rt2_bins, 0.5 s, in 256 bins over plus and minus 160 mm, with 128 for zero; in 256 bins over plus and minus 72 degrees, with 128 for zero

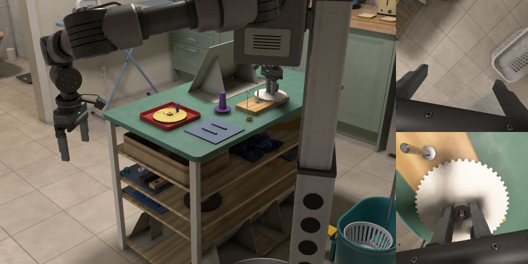R 93 -722 53, 0 0 -100, 66 -75 0, 27. L 558 299 234, 0 0 -100, 0 100 0, 110. Base. Camera -56 1351 846, 21 -87 -44, -97 -23 -1

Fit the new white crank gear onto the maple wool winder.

0 128 128 127 128 128 128 165 128 128 128 128 128 128 0 128 128 128
